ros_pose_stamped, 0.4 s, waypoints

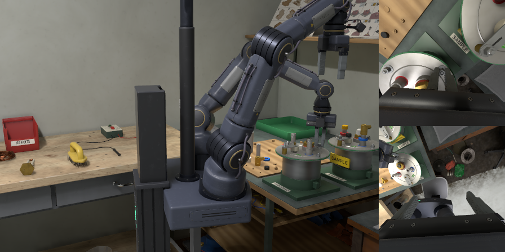R 413 -162 495, 0 0 -100, 0 -100 0, 110. L 541 98 176, 0 0 -100, 82 -57 0, 12. Base. Camera -293 -1360 655, 19 95 -25, 98 -20 -1
right_pose: {position: {x: 0.4127, y: -0.1622, z: 0.4953}, orientation: {x: 1.000, y: 0.000, z: -0.001, w: 0.000}}
right_gripper: {position: 0.1100}
left_pose: {position: {x: 0.5413, y: 0.0982, z: 0.1762}, orientation: {x: -0.886, y: -0.464, z: -0.002, w: 0.001}}
left_gripper: {position: 0.0121}
base: {forward: 0.0000, left: 0.0000, turn_left: 0.000}

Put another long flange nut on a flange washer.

right_pose: {position: {x: 0.4128, y: -0.1620, z: 0.4953}, orientation: {x: 1.000, y: 0.000, z: 0.000, w: 0.000}}
left_pose: {position: {x: 0.5421, y: 0.0973, z: 0.1744}, orientation: {x: -1.000, y: -0.007, z: -0.002, w: 0.001}}
left_gripper: {position: 0.0004}
base: {forward: 0.0001, left: 0.0000, turn_left: 0.000}
